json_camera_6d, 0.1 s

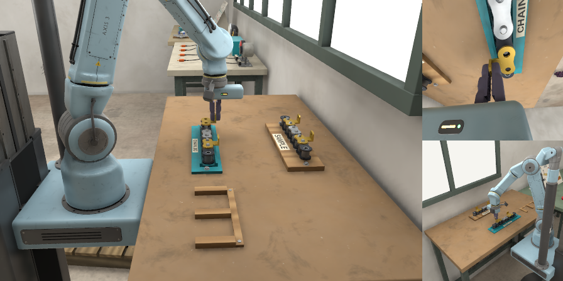R 10 -70 1040, 1 92 39, -100 3 -4, 3. Camera 422, 0 -92 -40
{"arm": {"position": [0.010, -0.070, 1.040], "rotation": [0.050, 0.393, -0.918, -0.999, 0.025, -0.044], "gripper": 0.003}}

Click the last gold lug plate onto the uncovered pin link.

{"arm": {"position": [0.010, -0.066, 1.042], "rotation": [0.041, 0.394, -0.918, -0.999, 0.022, -0.035], "gripper": 0.000}}
